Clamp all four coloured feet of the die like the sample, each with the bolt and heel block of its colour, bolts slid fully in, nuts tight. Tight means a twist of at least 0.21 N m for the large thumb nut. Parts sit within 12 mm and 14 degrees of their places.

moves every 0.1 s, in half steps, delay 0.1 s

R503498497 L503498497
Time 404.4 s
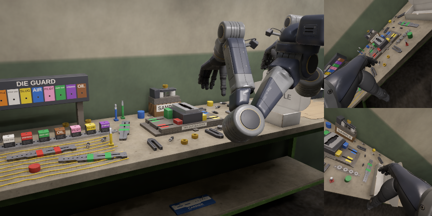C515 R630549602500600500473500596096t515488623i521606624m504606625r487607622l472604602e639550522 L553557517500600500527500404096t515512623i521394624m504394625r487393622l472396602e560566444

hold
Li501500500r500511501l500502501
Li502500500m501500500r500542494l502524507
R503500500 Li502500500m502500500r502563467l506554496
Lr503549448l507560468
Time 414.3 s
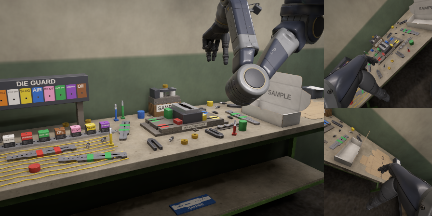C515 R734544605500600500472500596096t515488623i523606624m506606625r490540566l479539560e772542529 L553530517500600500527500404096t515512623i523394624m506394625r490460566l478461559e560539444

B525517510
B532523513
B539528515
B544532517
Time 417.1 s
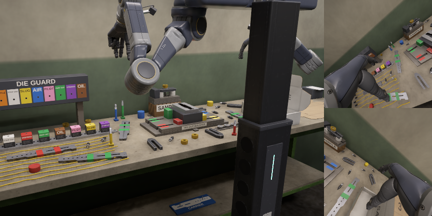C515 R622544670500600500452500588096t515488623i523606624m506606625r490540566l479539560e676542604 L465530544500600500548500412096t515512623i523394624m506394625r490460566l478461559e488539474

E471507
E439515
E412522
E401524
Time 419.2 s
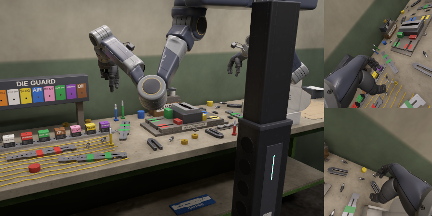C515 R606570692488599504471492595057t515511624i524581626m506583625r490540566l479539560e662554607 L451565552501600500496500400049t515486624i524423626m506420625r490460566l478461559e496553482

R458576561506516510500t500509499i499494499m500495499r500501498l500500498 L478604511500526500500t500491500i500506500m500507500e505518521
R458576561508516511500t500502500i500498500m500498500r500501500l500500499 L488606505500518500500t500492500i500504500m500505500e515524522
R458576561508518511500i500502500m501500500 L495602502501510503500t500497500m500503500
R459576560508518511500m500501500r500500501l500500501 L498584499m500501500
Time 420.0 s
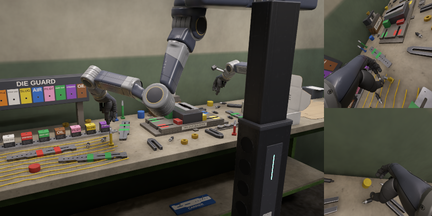C515 R586604719477596516496482598052t515514624i524580625m506580625r490540566l478539560e643559617 L446600554500600500478500402024t515473624i523434625m506433625r490460565l479461559e501561489

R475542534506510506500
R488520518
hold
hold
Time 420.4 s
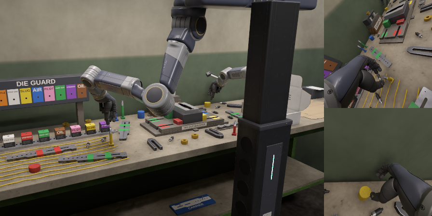C515 R581612726475595521503479598052t515514624i524581625m506580625r490540566l478539560e634558622 L446600554500600500478500402026t515474625i524433625m507433625r490460566l478461560e501561489

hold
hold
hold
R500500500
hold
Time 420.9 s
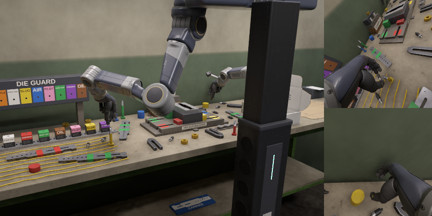C515 R581612726475594521503479598052t515514624i524581625m506580625r490540566l478539560e634558622 L446600554500600500478500402026t515474625i524433625m507433625r490460566l478461560e501561489

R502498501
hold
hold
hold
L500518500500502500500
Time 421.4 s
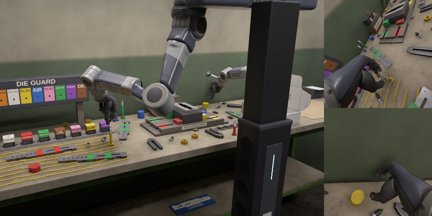C515 R581612726475594521503479598052t515514624i524581625m506580625r490540566l478539560e634558623 L446600554500600500478500402026t515474625i524433625m507433625r490460566l478461560e501561489

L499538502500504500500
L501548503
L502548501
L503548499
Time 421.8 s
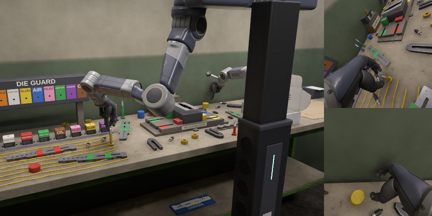C515 R581612726475594521503479598052t515514624i524581625m506580625r490540566l478539560e634558623 L446606554500600500476500403026t515474625i524433625m507433625r490460566l478461560e501561491

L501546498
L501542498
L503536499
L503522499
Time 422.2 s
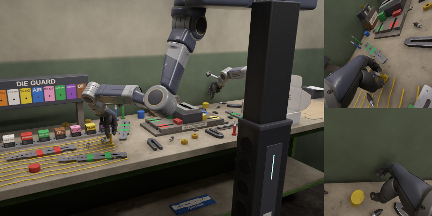C515 R581612726475594521503479598052t515514624i524581625m506580625r490540566l478539560e634558623 L446617554500600500476500403026t515474625i524433625m507433625r490460566l478461560e502563492

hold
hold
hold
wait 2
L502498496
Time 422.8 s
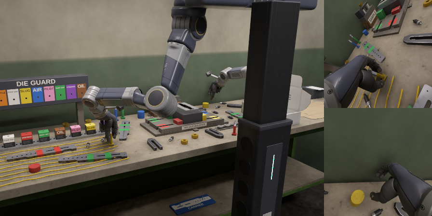C515 R581612726475594521503479598052t515514624i524581625m506580625r490540566l478539560e634558623 L446619555500600500476500403026t515474625i524433625m507433625r490460566l478461560e503563493

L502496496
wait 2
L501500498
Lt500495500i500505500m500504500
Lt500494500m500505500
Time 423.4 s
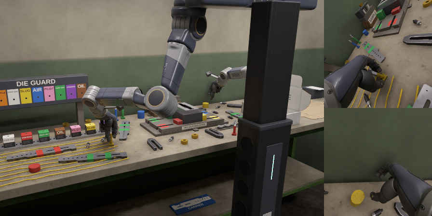C515 R581612726475594521503479598052t515514624i524581625m506580625r490540566l478539560e634558623 L446619554500600500476500403026t515474625i524433625m507433625r490460566l478461560e503563493

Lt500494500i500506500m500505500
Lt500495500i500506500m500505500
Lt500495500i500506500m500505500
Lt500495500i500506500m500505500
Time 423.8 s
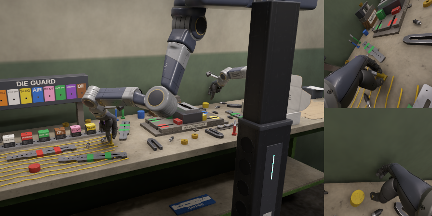C515 R581612726475594521503479598052t515514624i524581625m506580625r490540566l478539560e634558623 L446619554500600500476500403013t515467625i524440626m507439625r490460566l478461560e503563493

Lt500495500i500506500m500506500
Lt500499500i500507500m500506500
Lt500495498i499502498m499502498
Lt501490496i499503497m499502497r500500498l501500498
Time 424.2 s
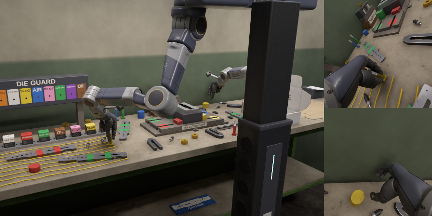C515 R581612726475594521503479598052t515514624i524581625m506580625r490540566l478539560e634558623 L446619554500600500476500403005t515465625i524446627m507444626r490460566l478461560e503563493

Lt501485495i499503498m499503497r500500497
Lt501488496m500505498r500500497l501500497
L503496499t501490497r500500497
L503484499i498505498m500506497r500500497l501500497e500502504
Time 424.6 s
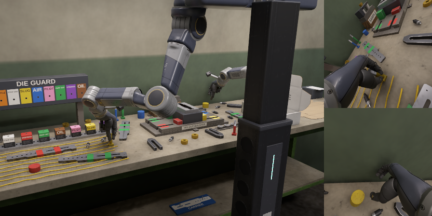C515 R581612726475594521503479598052t515514624i524581625m506580625r490540566l478539560e634558623 L446619554500600500476500403002t515461624i524446625m506443625r490460564l479461557e503563493

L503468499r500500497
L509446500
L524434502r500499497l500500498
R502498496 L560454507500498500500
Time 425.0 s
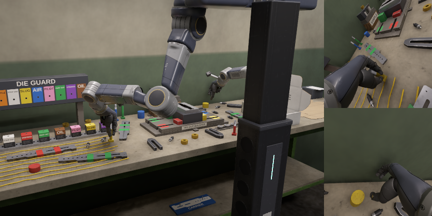C515 R581612726475594521503479598052t515514624i524581625m506580625r490540566l478539560e634558623 L447613554500600500476500403002t515462624i524446625m506443625r490460560l479461555e503563492

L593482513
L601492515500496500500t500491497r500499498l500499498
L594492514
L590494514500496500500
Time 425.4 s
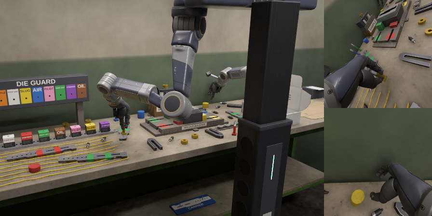C515 R581612726475594521503479598052t515514624i524581625m506580625r490540566l478539560e634558623 L460607557500600500477500403002t515462624i524446625m506443625r490459558l479461553e519568494

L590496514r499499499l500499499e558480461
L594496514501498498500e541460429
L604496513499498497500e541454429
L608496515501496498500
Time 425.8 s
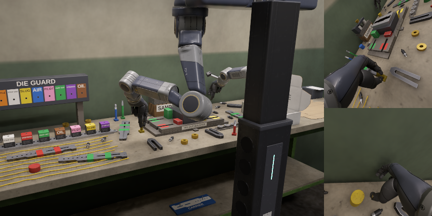C515 R582612726475594521503479598052t515514624i524581625m506580625r490540566l478539560e634558623 L480606560499600500480500402002t515462624i524446625m506443625r490458556l478459551e533565487

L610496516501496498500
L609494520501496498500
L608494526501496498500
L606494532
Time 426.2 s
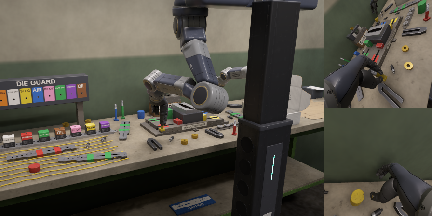C515 R582612726475594521503479598052t515514624i524581625m506580625r490540566l478539560e634558623 L506604565499600500484500401002t515462624i524446625m506443625r490458556l478459551e541555476

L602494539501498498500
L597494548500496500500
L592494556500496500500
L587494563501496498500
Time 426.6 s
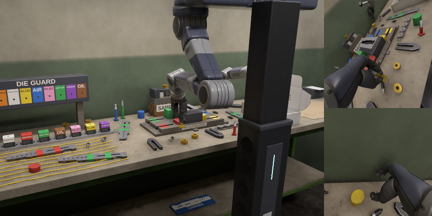C515 R582612726475594521503479598052t515514624i524581625m506580625r490540566l478539560e634558623 L528603574500600500486500401002t515462624i524446625m506443625r490458556l478459551e545553475

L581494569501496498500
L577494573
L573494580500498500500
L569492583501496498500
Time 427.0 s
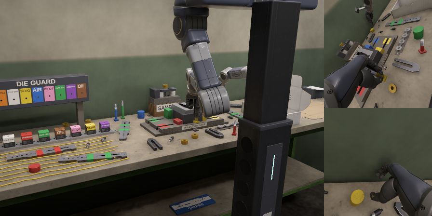C515 R582612726475594521503479598052t515514624i524581625m506580625r490540566l478539560e634558623 L546602589500600500489500401002t515462624i524446625m506443625r490458556l478459551e545562487

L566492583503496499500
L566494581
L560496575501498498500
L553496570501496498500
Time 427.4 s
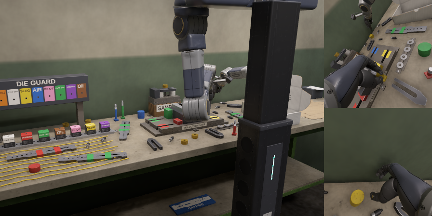C515 R582612726475594521503479598052t515514624i524581625m506580625r490540566l478539560e634558623 L560601608499600500491500400002t515462624i524446625m506443625r490458556l478459551e531574512

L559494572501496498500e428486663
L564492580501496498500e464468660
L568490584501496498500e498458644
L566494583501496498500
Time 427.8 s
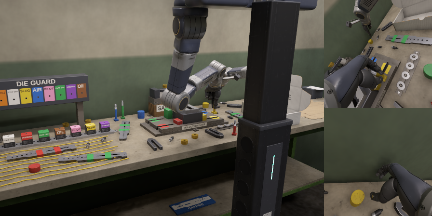C515 R581612726475594521503479598052t515514624i524581625m506580625r490540566l478539560e634558622 L572601625499600500494500400002t515462624i524446625m506443625r490458556l478459551e516572547

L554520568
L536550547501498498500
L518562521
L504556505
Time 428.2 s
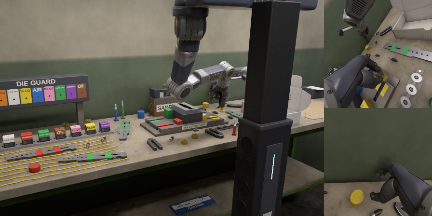C515 R582612726475594521503479598052t515514624i524581625m506580625r490540566l478539560e634558622 L583604639499600499496499400002t515462624i524446625m506443625r490458556l478459551e521564565

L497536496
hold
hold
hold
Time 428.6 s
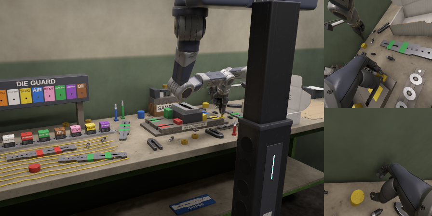C515 R582612726475594521503479598052t515514624i524581625m506580625r490540566l478539560e634558622 L585614641500600500497499400002t515462624i524446625m506443625r490458556l478459551e522565565

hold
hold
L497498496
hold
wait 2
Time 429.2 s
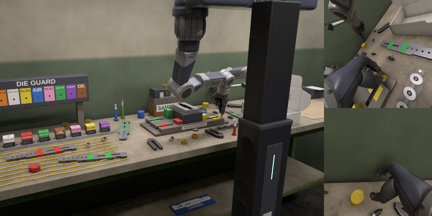C515 R582612726475594521503479598052t515514624i524581625m506580625r490540566l478539560e634558622 L585614641500600500497500400002t515462624i524446625m506443625r490458556l478459551e522565564

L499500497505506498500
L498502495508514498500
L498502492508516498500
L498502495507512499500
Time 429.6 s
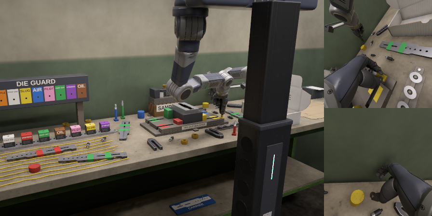C515 R582612726475594521503479598052t515514624i524581625m506580625r490540566l478539560e634558622 L585615641501600503492503400002t515462624i524446625m506443625r490458556l478459551e521566562

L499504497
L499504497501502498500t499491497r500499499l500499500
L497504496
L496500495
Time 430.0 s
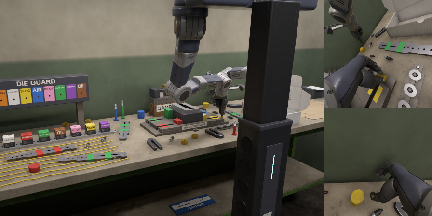C515 R582612726475594521503479598052t515514624i524581625m506580625r490540566l478539560e634558622 L585616641502600505486506401002t515462624i523446625m506443625r490458556l478458551e520567560

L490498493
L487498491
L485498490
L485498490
